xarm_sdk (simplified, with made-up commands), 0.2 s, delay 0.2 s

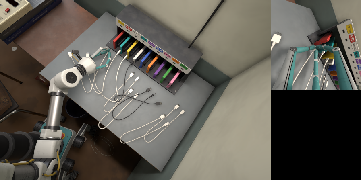R 594 -229 46, 87 -23 -44, 1 -88 47, 2, tips 0 -8 199, 5 2 198, -8 5 199. Base. Camera 180 -464 841, 32 3 -95, 33 -94 8
arm.set_servo_cartesian([594.4, -228.6, 46.0, 133.2, -49.7, 39.7])
arm.set_gripper_position(9)
arm.move_thumb(0.0, -7.7, 198.9)
arm.move_index(4.7, 2.5, 198.3)
arm.move_middle(-7.7, 4.7, 199.5)
base.move(0.0, 0.0, 0.0)

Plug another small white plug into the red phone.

arm.set_servo_cartesian([603.2, -228.1, 47.9, 114.9, -55.5, 48.6])
arm.set_gripper_position(0)
arm.move_thumb(-1.0, 4.3, 194.9)
arm.move_index(-3.5, -2.7, 194.7)
arm.move_middle(5.3, -8.3, 193.5)
base.move(-0.1, 0.0, 0.0)
